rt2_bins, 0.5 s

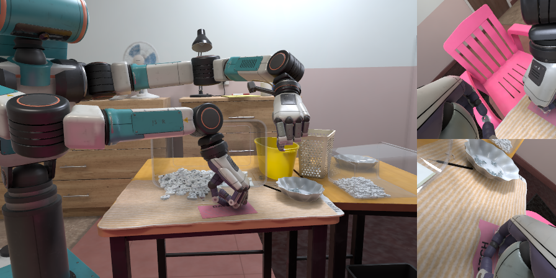R 580 254 -1, -25 -15 -96, 81 51 -29, 0, tips 18 40 103, 20 52 102, 7 33 81, -8 30 73, -17 31 64. L 678 345 137, 0 0 -100, -57 82 0, 0, tips 18 -34 104, 19 -61 105, 7 -33 77, -8 -30 69, -17 -31 61. Camera 1015 -254 285, -68 71 -17, 73 69 -2

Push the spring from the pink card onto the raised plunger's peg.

0 128 128 128 128 128 128 255 128 128 128 128 127 127 128 128 128 128 128 127 128 128 128 128 128 128 128 128 128 255 128 128 128 128 128 128 128 128 128 128 128 128 128 128 128
